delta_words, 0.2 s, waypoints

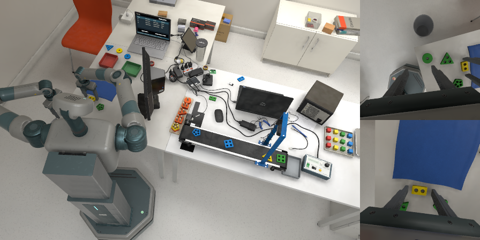R -597 1604 1141, 1 100 0, 96 -1 -28, 78. L -737 1509 954, 1 100 0, 40 -1 92, 78. Base. Camera 1627, 2 86 51, 100 -3 0

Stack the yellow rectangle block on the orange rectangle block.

R down 11 tipaway 0 L right 0 B500500500
